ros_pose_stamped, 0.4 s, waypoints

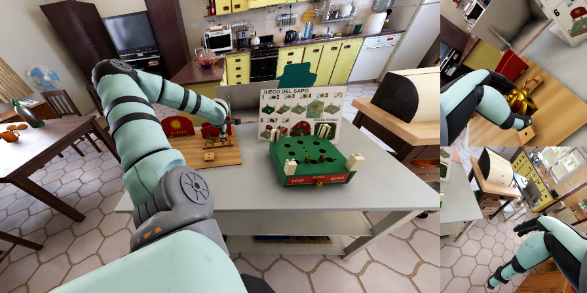R 444 -120 534, 0 0 -100, 100 0 0, 81, tips 13 -10 103, 18 89 104, 3 90 105. L 324 614 168, 0 2 -100, -41 -91 -2, 45, tips 13 -9 104, 18 -68 105, 3 -66 106. Base. Head 64 36. Camera 99 81 575, 27 72 -63, 89 -44 -12
right_pose: {position: {x: 0.4444, y: -0.1202, z: 0.5341}, orientation: {x: 0.707, y: 0.707, z: 0.000, w: 0.002}}
right_gripper: {position: 0.0806}
right_thumb: {thumb_x: 0.0126, thumb_y: -0.0103, thumb_z: 0.1033}
right_index: {index_x: 0.0178, index_y: 0.0890, index_z: 0.1043}
right_middle: {middle_x: 0.0034, middle_y: 0.0896, middle_z: 0.1053}
left_pose: {position: {x: 0.3237, y: 0.6139, z: 0.1680}, orientation: {x: -0.978, y: 0.208, z: 0.001, w: 0.008}}
left_gripper: {position: 0.0450}
left_thumb: {thumb_x: 0.0126, thumb_y: -0.0092, thumb_z: 0.1040}
left_index: {index_x: 0.0183, index_y: -0.0679, index_z: 0.1054}
left_middle: {middle_x: 0.0032, middle_y: -0.0656, middle_z: 0.1056}
base: {forward: 0.0000, left: 0.0000, turn_left: 0.000}
head: {pan: 1.118, tilt: 0.632}

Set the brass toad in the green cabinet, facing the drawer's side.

right_pose: {position: {x: 0.4445, y: -0.1203, z: 0.5340}, orientation: {x: 0.707, y: 0.707, z: 0.000, w: 0.002}}
left_pose: {position: {x: 0.4361, y: 0.5300, z: 0.2083}, orientation: {x: -0.976, y: 0.217, z: -0.003, w: 0.017}}
left_gripper: {position: 0.0302}
left_thumb: {thumb_x: 0.0146, thumb_y: -0.0202, thumb_z: 0.1040}
left_index: {index_x: 0.0177, index_y: -0.0582, index_z: 0.1043}
left_middle: {middle_x: 0.0035, middle_y: -0.0592, middle_z: 0.1042}
base: {forward: 0.0000, left: -0.0001, turn_left: 0.000}
head: {pan: 1.115, tilt: 0.632}
